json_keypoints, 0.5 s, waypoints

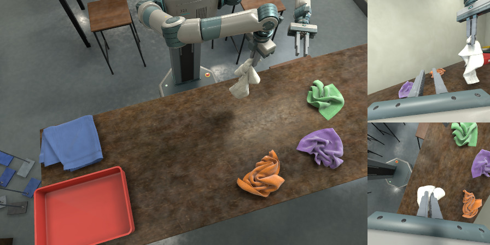R 573 146 366, -1 5 -100, 97 24 0, 5. L 542 425 297, 89 -45 -4, -45 -89 0, 26. Base. Camera 1141 -300 1238, -40 7 -91, 27 96 -4
{"right": {"points": [574.5, 139.6, 485.9, 560.8, 142.8, 366.0, 585.1, 148.9, 366.0]}, "left": {"points": [434.7, 479.4, 301.3, 531.3, 404.8, 296.6, 552.0, 445.6, 296.7]}, "base": [0.0, 0.0, 0.000]}

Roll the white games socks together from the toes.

{"right": {"points": [580.1, 123.8, 532.4, 567.1, 126.7, 412.6, 590.6, 132.6, 412.6]}, "left": {"points": [434.6, 479.4, 301.4, 531.2, 404.7, 296.7, 551.9, 445.6, 296.8]}, "base": [-0.1, 0.0, 0.000]}
